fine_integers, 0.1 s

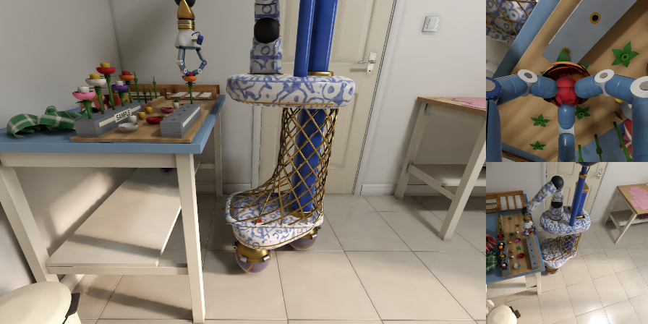R 363 157 966, 1 0 -100, 99 17 1, 20, tips 0 -19 132, 16 8 132, -15 8 132. Base. Camera 167 1120 1015, -1 -92 -39, -100 1 1
36327,15717,96577,20215,23940,182,2003,0,-1913,13208,1577,807,13190,-1517,811,13174,0,0,0

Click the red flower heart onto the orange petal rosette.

36270,15725,95668,20217,23945,158,538,0,81,11819,-876,-741,10788,1082,-498,10795,-4,0,0
